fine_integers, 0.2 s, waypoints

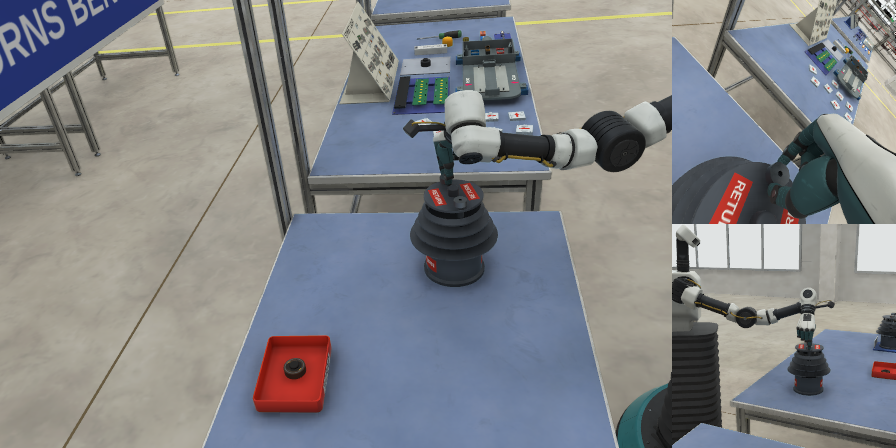R 589 -440 224, 0 -1 -100, -26 -96 1, 11, tips 14 28 124, 15 64 126, 7 45 62, -10 43 56, -22 41 51. Base. Camera 1152 620 923, -22 -80 -56, -93 34 -12
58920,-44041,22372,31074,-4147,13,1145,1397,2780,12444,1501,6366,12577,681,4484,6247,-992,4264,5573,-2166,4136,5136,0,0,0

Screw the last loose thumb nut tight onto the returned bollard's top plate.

58970,-43948,22367,31143,-4083,-6,0,1888,4091,12088,1636,5144,12213,679,4491,6247,-1004,4288,5532,-2124,4136,5142,2,-5,-1
